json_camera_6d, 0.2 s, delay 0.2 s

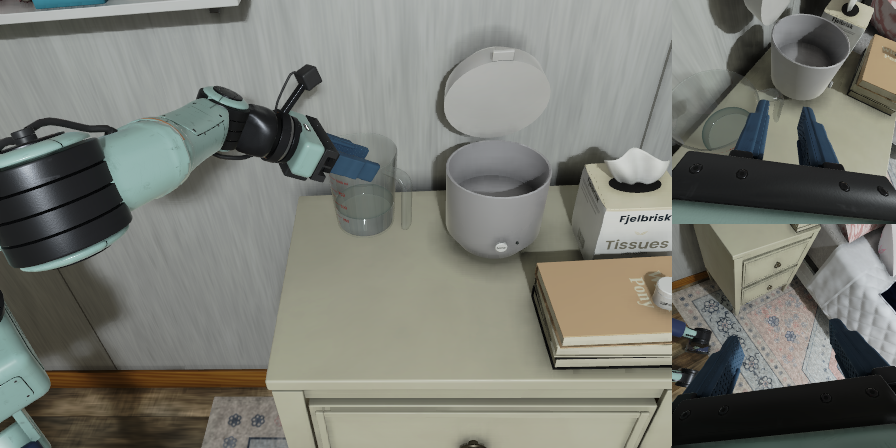R -360 199 207, 69 20 70, 72 -6 -69, 94. L 39 -89 812, 83 18 53, 32 61 -72, 33. Camera 645, -10 -76 -64
{"right": {"position": [-0.360, 0.199, 0.207], "rotation": [0.097, -0.978, 0.184, 0.718, -0.059, -0.693], "gripper": 0.094}, "left": {"position": [0.039, -0.089, 0.812], "rotation": [0.459, -0.767, -0.448, 0.325, 0.614, -0.719], "gripper": 0.033}}

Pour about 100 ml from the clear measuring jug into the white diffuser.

{"right": {"position": [-0.360, 0.199, 0.207], "rotation": [0.097, -0.978, 0.185, 0.718, -0.059, -0.693], "gripper": 0.094}, "left": {"position": [0.059, -0.031, 0.831], "rotation": [0.342, -0.882, -0.324, 0.609, 0.471, -0.638], "gripper": 0.033}}
